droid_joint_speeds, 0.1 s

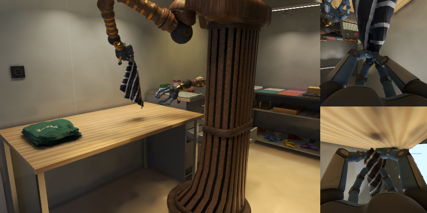R joints 85 52 -126 120 66 -23 -76, 545 -54 952, 42 79 -44, -48 61 63, 61, tips 0 -41 179, 41 0 179, 0 40 179, -41 0 179. L joints 71 119 -114 126 33 17 16, 638 173 1291, 41 -78 -47, 47 62 -62, 0, tips 0 7 182, 15 -1 176, 3 -11 183, -10 -1 182. Torso joints 468. Base. Camera -762 1294 1319, 68 -70 -22, -72 -69 0

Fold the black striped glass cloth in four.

[0.01, 0.04, -0.01, 0.01, 0.04, 0.02, -0.02, 0.66, 0.000, 0.000, 0.000, 0.000, 0.000, 0.000, 0.000, 0.000, 0.000, 0.000, 0.000, 0.000, 0.00, 0.00, 0.00, 0.00, 0.00, 0.00, 0.00, 1.00, 0.000, 0.000, 0.000, 0.000, 0.000, 0.000, 0.000, 0.000, 0.000, 0.000, 0.000, 0.000, -0.001, 0.000, 0.000, 0.00]
